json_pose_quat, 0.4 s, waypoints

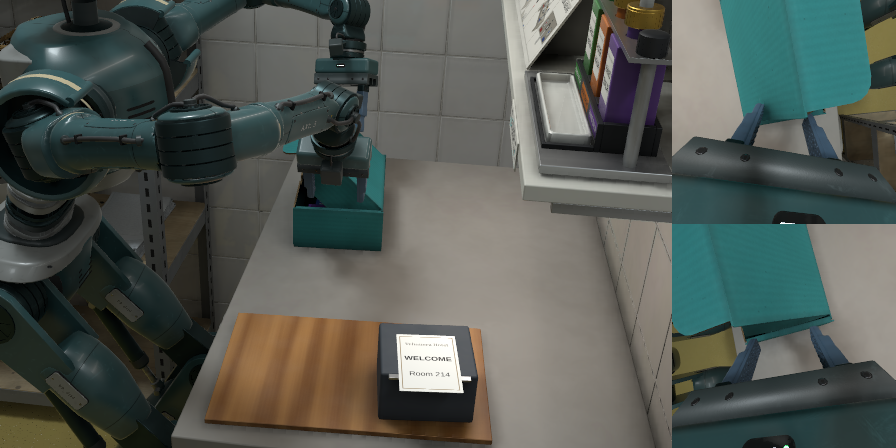R 429 -11 917, -2 47 -88, 100 1 -2, 70. L 410 231 936, 2 -41 -91, -93 32 -17, 55. Base. Camera 586 -1295 1555, -11 87 -48, 99 13 2
{"right": {"position": [0.429, -0.011, 0.917], "rotation": [0.179, -0.685, -0.687, -0.165], "gripper": 0.070}, "left": {"position": [0.410, 0.231, 0.936], "rotation": [0.110, 0.553, -0.806, 0.182], "gripper": 0.055}, "base": [0.000, 0.000, 0.000]}

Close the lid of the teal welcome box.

{"right": {"position": [0.402, -0.018, 0.993], "rotation": [0.095, -0.690, -0.712, -0.090], "gripper": 0.073}, "left": {"position": [0.410, 0.232, 0.933], "rotation": [0.112, 0.549, -0.808, 0.181]}, "base": [0.000, 0.000, -0.001]}
